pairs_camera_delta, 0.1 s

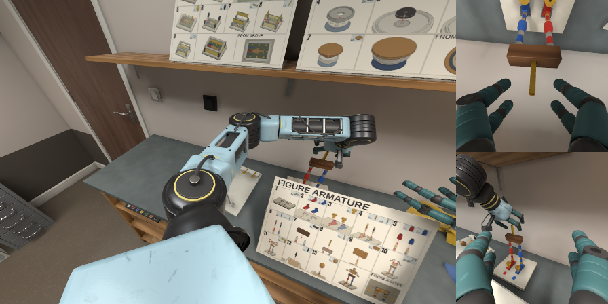R 512 94 388, -10 -55 83, 100 -6 8, 112, tips 19 -66 131, 19 66 131, -19 66 131, -19 -66 131. L 403 -10 617, 24 22 95, -95 -16 27, 61, tips 19 39 131, 19 -38 131, -19 -38 131, -19 38 131. Base. Head 72 38. Camera 653, 0 -78 -62

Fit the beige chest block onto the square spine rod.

R: position x=+0 y=+0 z=+0 thumb thumb_x=+0 thumb_y=+0 thumb_z=+0 index index_x=+0 index_y=+0 index_z=+0 middle middle_x=+0 middle_y=+0 middle_z=+0 ring ring_x=+0 ring_y=+0 ring_z=+0 | L: position x=+0 y=-3 z=-3 grip=+1 thumb thumb_x=+0 thumb_y=+0 thumb_z=-1 index index_x=+0 index_y=+0 index_z=+0 middle middle_x=+0 middle_y=+0 middle_z=+0 ring ring_x=+0 ring_y=+0 ring_z=+0 | base forward=+0 left=+0 turn_left=+0.0
